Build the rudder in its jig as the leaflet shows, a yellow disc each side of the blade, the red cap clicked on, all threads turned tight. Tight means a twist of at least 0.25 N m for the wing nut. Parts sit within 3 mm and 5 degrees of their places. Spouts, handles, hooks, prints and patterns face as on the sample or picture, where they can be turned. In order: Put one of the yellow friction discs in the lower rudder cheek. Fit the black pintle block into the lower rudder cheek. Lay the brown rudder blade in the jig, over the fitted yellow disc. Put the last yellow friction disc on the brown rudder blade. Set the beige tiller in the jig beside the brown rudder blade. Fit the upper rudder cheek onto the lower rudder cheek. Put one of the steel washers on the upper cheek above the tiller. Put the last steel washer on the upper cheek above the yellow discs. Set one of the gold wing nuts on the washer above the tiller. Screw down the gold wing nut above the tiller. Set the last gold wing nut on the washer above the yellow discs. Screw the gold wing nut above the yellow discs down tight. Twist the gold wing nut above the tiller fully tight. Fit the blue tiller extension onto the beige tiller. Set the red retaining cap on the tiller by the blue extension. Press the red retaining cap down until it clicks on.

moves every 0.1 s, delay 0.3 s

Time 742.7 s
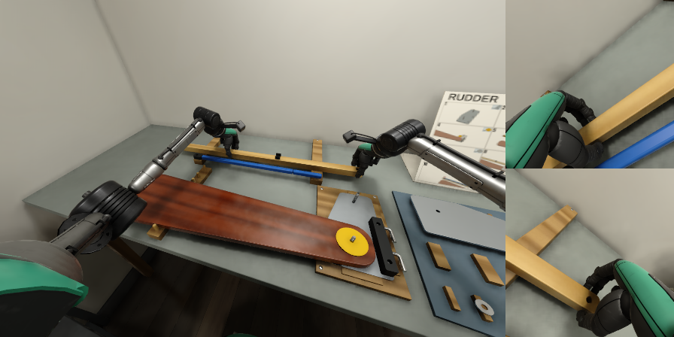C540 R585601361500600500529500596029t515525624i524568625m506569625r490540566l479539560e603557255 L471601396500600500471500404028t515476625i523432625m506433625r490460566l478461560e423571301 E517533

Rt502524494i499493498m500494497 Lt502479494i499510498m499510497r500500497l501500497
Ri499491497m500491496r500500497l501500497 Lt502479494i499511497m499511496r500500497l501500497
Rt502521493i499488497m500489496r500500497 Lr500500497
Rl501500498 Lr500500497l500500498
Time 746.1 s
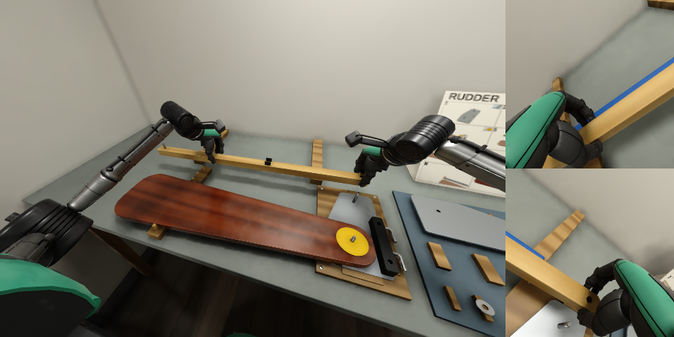C540 R574590339500600500529500596025t515527624i524567625m506567625r490543556l478542550e613554242 L460590372499600500472500404025t515474624i523434625m506434625r490457556l478459551e401570288 E517533

R494500487500501500500 L495500490
R496501493 L498501495500501500500
R498502497 L499501498
hold
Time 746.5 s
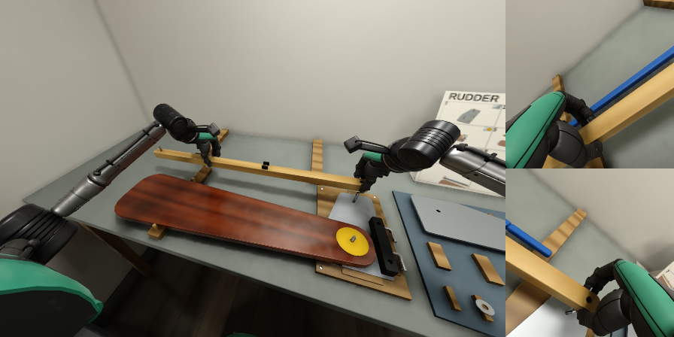C540 R571590333500600500530500595025t515527624i524566625m506567625r490543556l478542550e614554240 L458590367499600500470499404025t515474624i523434625m506434625r490457556l478459551e397569284 E517533

R500500500
hold
hold
L501499499
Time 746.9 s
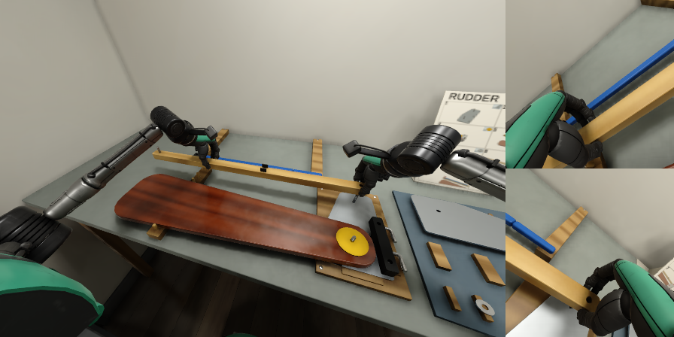C540 R570590331500600500530500595025t515527624i524566625m506567625r490543556l478542550e615554239 L457591366499600500470499405025t515474624i523434625m506434625r490457556l478459551e395569283 E517533

hold
R500500499 L501500499
R500501499 L501501499
R501501500 L501501499
R501501500 L502501500
R501502500 L502501500
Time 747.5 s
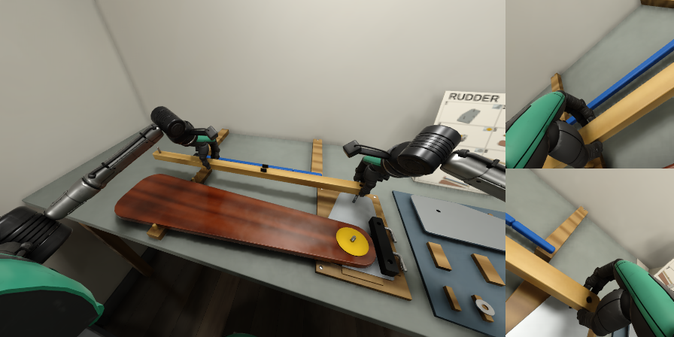C540 R570591331500600500530500595025t515527624i524566625m506567625r490543556l478542550e615554239 L457591366499600500470499405025t515474624i523434625m506434625r490457556l478459551e395569283 E517533

R500502500 L501501500
R500502500 L500502499
R500502499 L500502499
R499502499 L500501499
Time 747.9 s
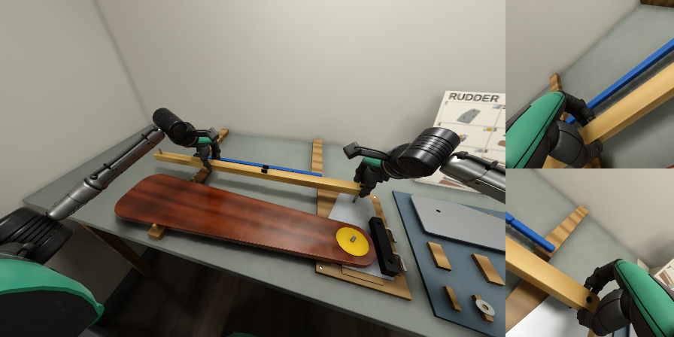C540 R571592331500600500530500595025t515527624i524566625m506567625r490543556l478542550e615555238 L457592366499600500470499405025t515474624i523434625m506434625r490457556l478459551e396569283 E517533

hold
hold
hold
R500500499t504522494 L500500499
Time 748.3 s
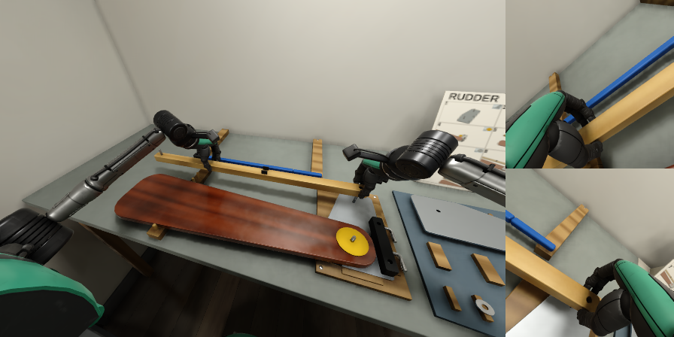C540 R571593331500600500530500595025t515527624i524566625m506567625r490543556l478542550e615555238 L457593366499600500470499405025t515474624i523434625m506434625r490457556l478459551e395570283 E517533

R500501499 L501501499
R500503499 L501502499
R500504499 L501503499
R500505499 L500503499
R500505500 L500503499
